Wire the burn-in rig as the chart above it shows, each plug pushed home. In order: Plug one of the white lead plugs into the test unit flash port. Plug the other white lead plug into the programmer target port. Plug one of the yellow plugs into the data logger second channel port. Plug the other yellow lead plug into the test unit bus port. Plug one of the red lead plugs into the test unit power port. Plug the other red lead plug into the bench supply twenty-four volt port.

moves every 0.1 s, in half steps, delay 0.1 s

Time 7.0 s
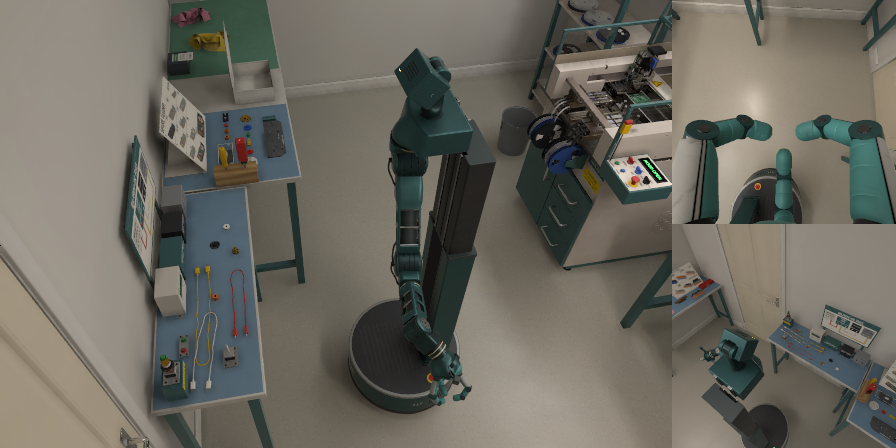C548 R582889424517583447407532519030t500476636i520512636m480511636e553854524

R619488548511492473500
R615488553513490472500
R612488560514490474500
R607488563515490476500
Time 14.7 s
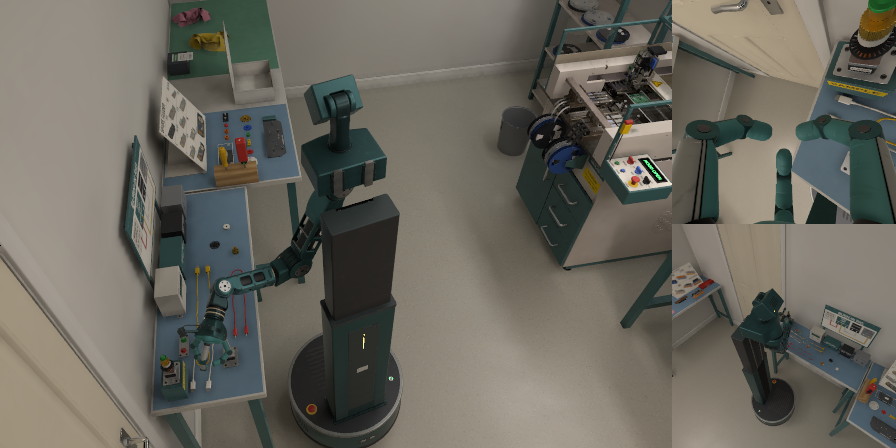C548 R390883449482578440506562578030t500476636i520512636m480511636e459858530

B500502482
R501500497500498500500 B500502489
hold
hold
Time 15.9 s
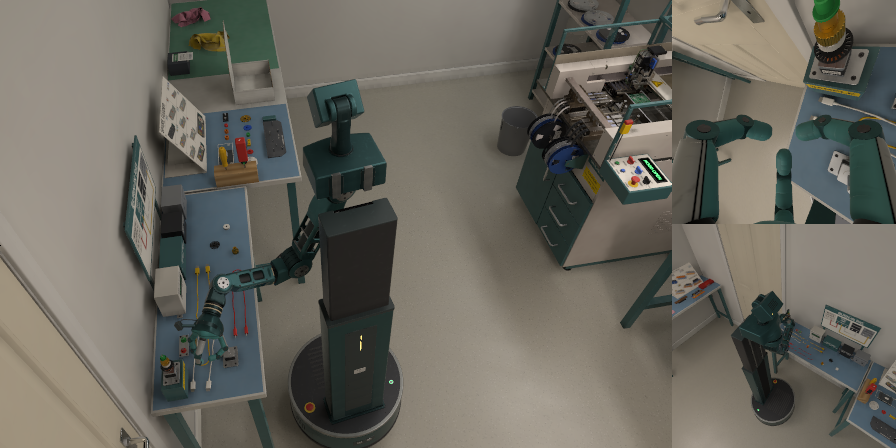C548 R387889453479578441508562578030t500476636i520512636m480511636e458865531

R500548500e500544500
R500544500e500544500
R500542500e500544500
R500544500e500544500
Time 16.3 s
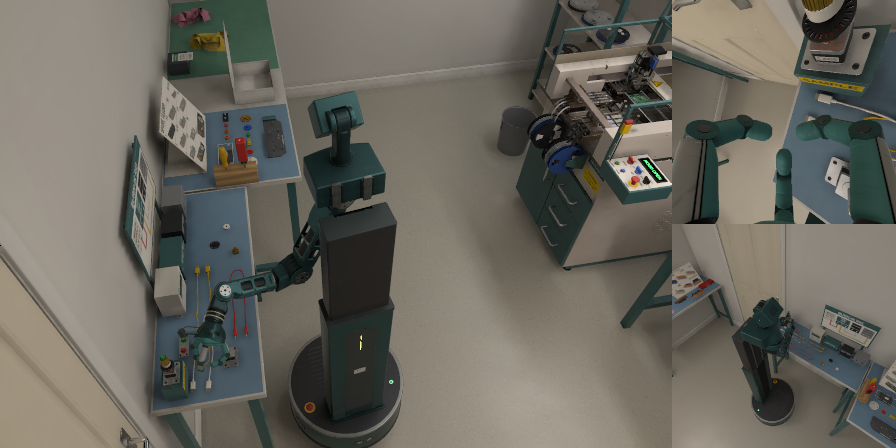C548 R387899453479578441508562578030t500476636i520512636m480511636e459874531

R500538500e500544500
R500528500e500542500
hold
hold
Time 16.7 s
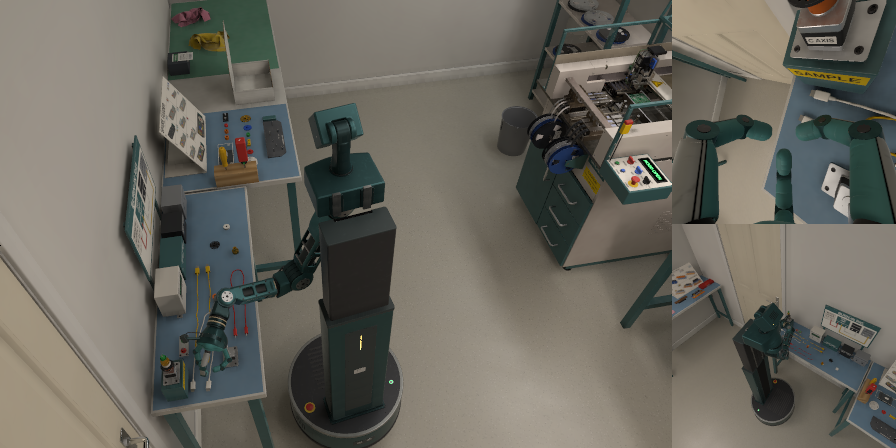C548 R387906453479578441508562578030t500476636i520512636m480511636e458882531

hold
hold
hold
R496516501502500496500
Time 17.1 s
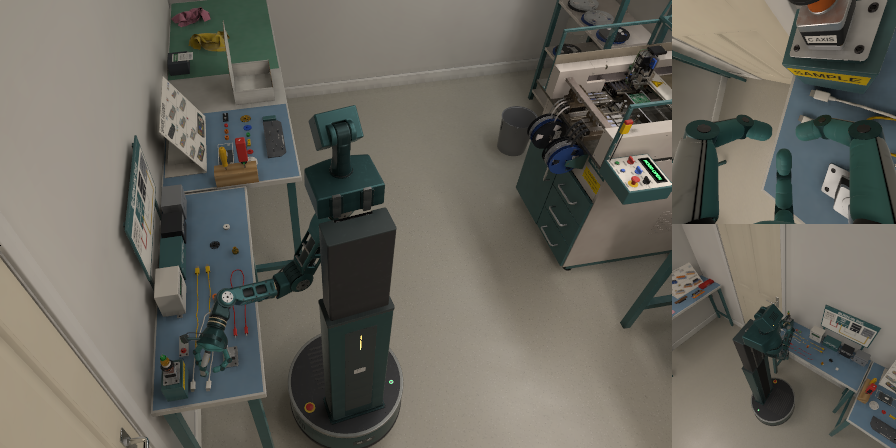C548 R387906453479578441508562578030t500476636i520512636m480511636e458881531

R490532499504500492500
R484546498505500489500
R483550497507502488500
R483546497507502488500
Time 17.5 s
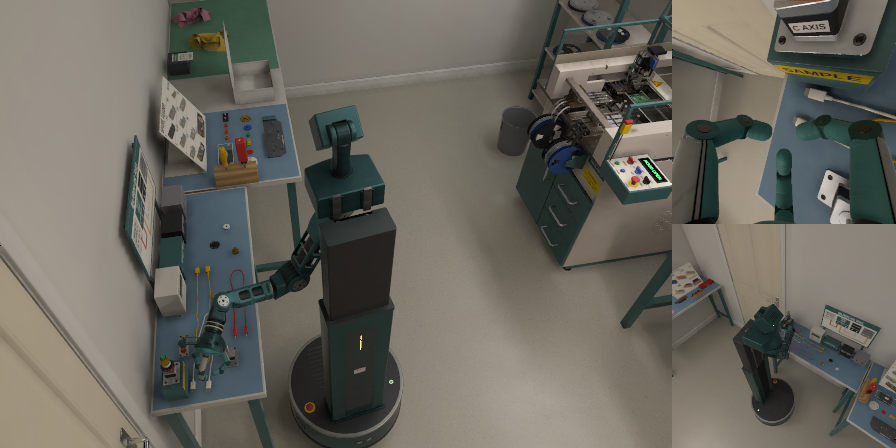C548 R385915453485581444513558580030t500476636i520512636m480511636e454879530

R488534496506500491500
R492524498504500492500
R496516501
R498508501
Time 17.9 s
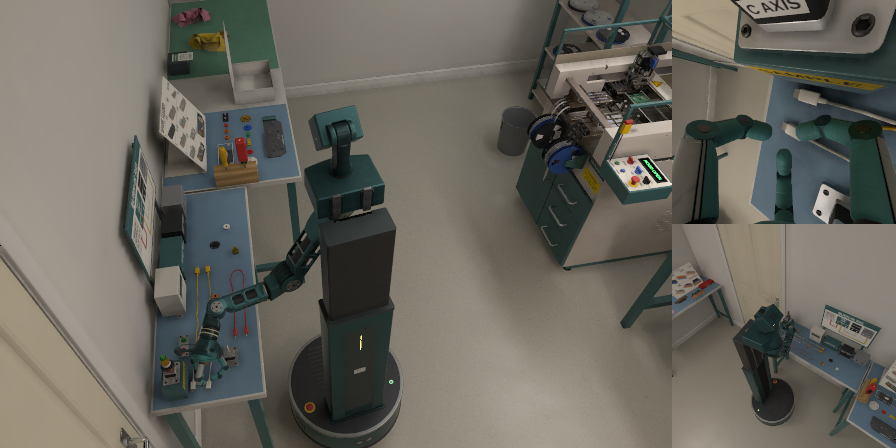C548 R383920452489584446516555582030t500476636i520512636m480511636e450876528

hold
hold
R500500500
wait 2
R500482500
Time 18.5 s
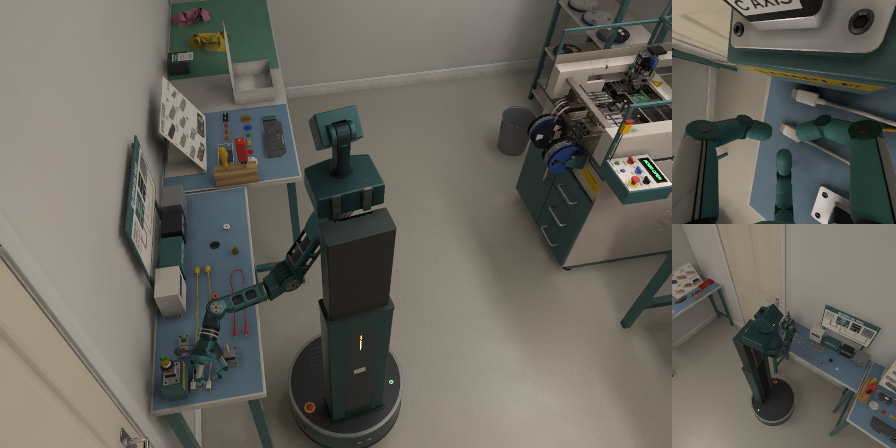C548 R383921452489584446516555582030t500476636i520512636m480511636e450876528

R500468500
R500474500
R500490500502500499500
R500498500
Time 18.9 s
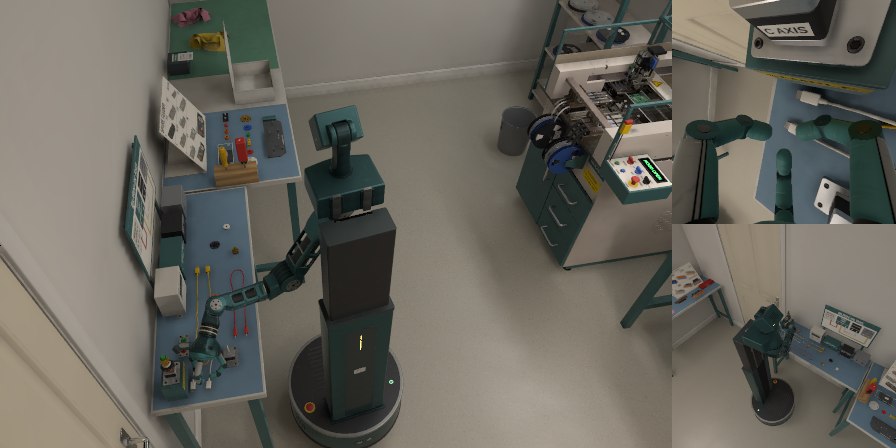C548 R383916452489584447517554582030t500476636i520512636m480511636e450876528

hold
Rt500503506i490494503m510494503
Rt500512510
Rt500519502i490494503m510494503
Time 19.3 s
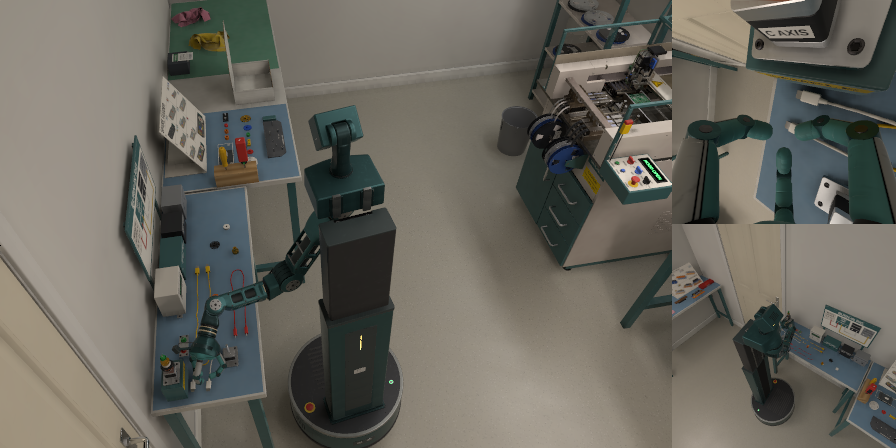C548 R382916452489584447517554582019t500480642i515508639m486508639e450876528

Rt500528488i489494502m511494502
Rt500530478i491495502m508495502
Rt500527476i495497503m504497504
Rt500527474i498499504m502499504
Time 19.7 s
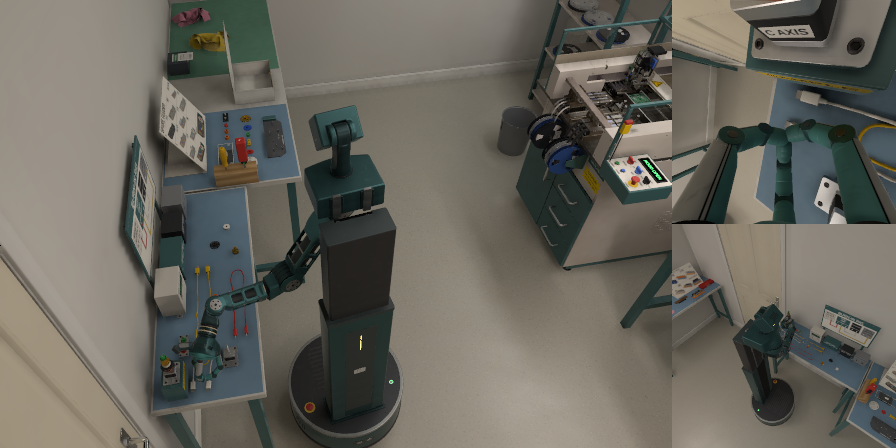C548 R382916452489584447517554582000t500498641i509505644m491505644e450876528

Rt500527472i499499505m501499505
Rt500518476i500500505m499501505
Ri504502506m496502506
hold
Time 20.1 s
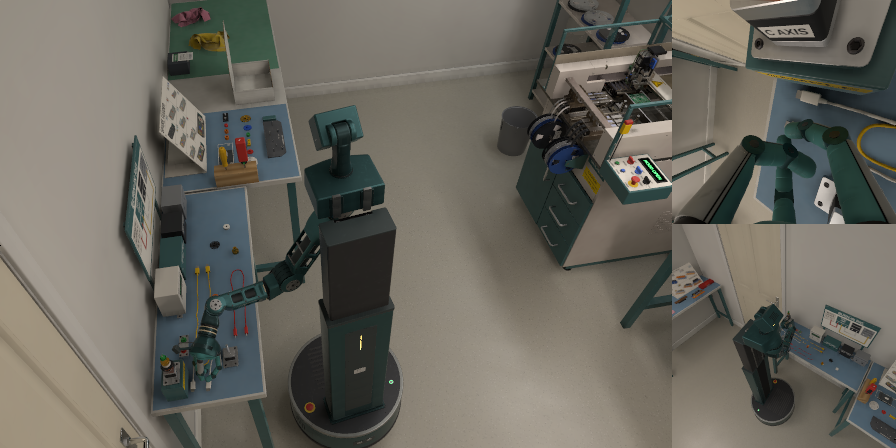C548 R382916452489584447517554582018t500528609i510506650m489506651e450876528

hold
R499476503494494506500
R497448507489486512500
R496418512483478518500
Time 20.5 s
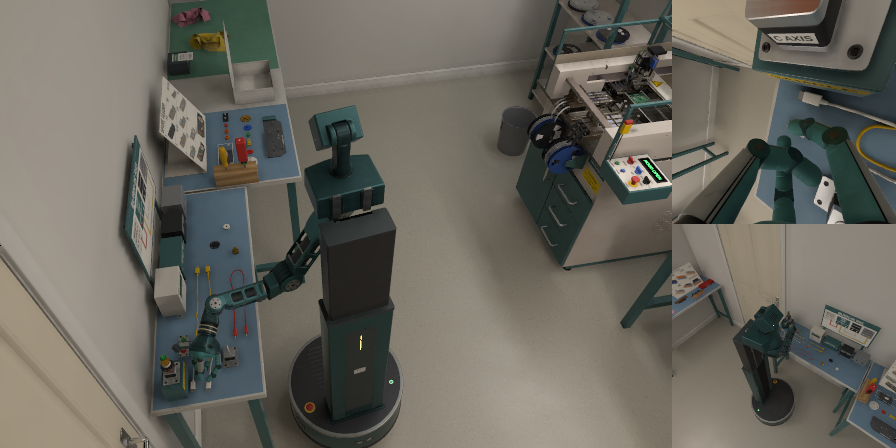C548 R382911453488582443511558581021t500529606i512507653m488507653e450876529

R496398515482472524500t500500499
R496392515482470527500
R494396513483470525500
R497410509487474523500t500500501
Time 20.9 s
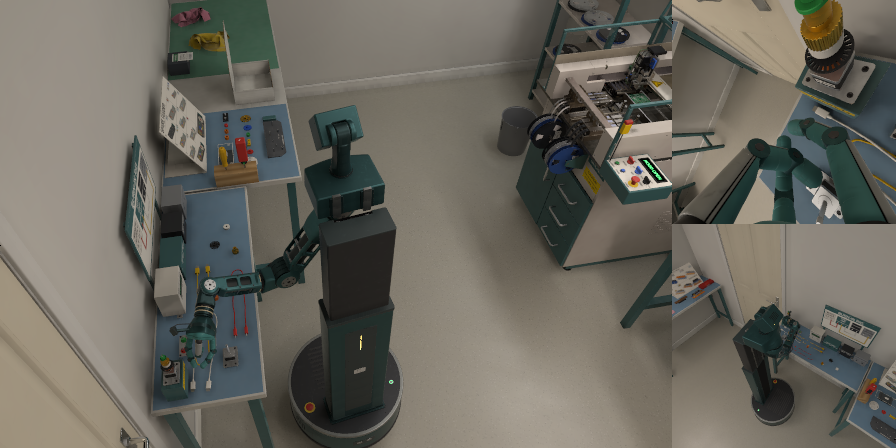C548 R381890456487571431484567573021t500529605i512507653m488507653e446874531

R497430507489480519500
R499462506493488512500
R499486503
hold
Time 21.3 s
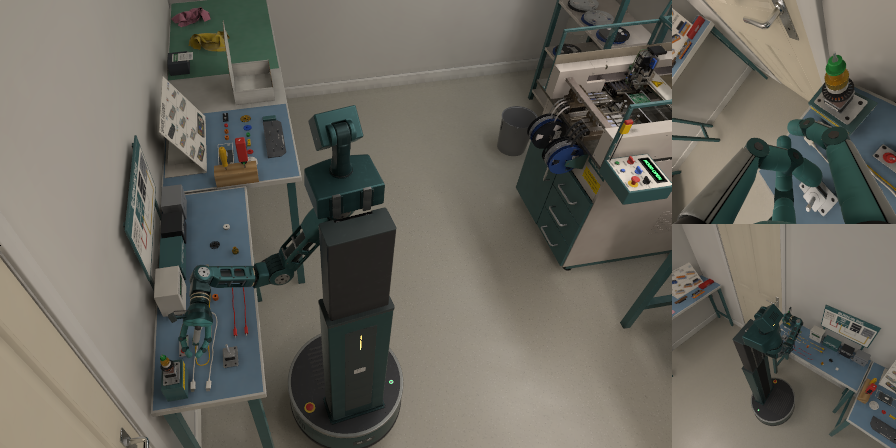C548 R381880457488567426470568567022t500529607i512507653m488507653e443872532

hold
R500502500
R500510500e500510500
R500528500e500526500
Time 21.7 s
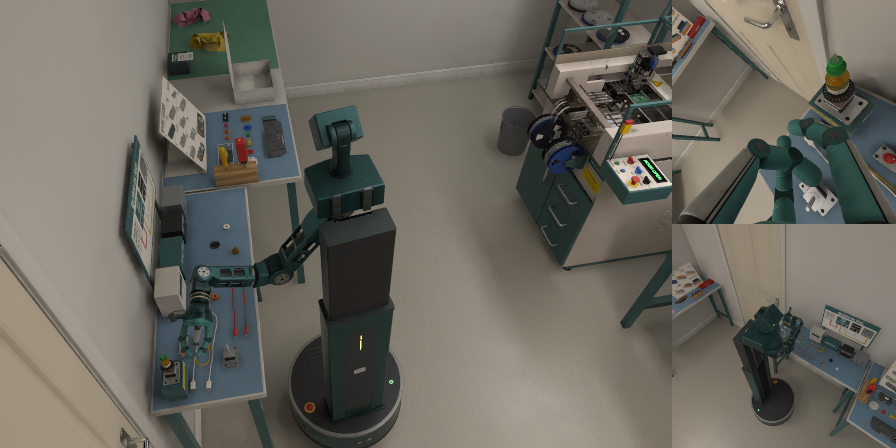C548 R381881456488567426470568567021t500529607i512507653m488507653e443873532

R500544500e500540500
R500548500e500544500
R500546500e500544500
R500538500e499542498
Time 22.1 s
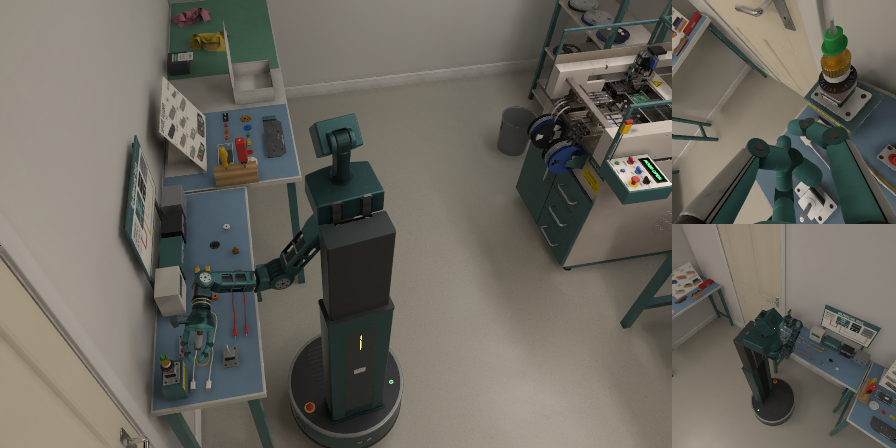C548 R381891456488567426471568567022t500529607i512507653m488507653e443881532

R502520499e497530499
hold
hold
hold
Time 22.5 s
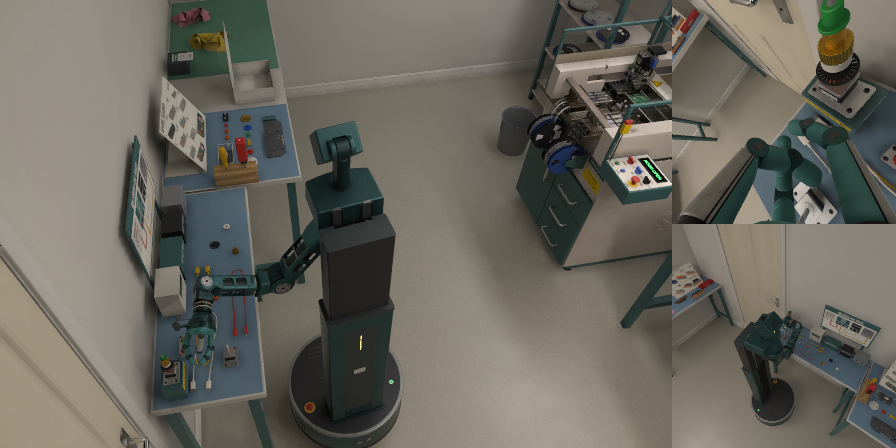C548 R381893456488567426471568567021t500529607i512507653m488507653e442885532

hold
R501524502502502489500
R498548501507504478500
R498568501509506467500
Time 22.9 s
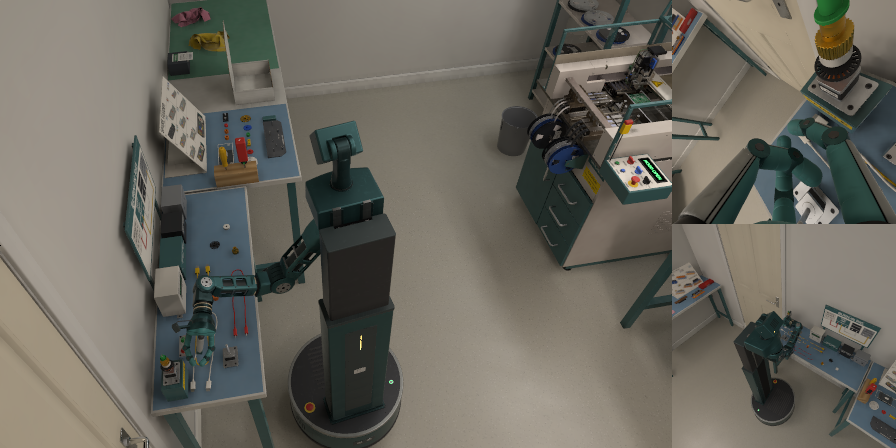C548 R381898457492569428477569569022t500529607i512507653m488507653e442885532

R497576499510508465500
R500570500509506470500
R500558500507504481500
R500544500503502491500
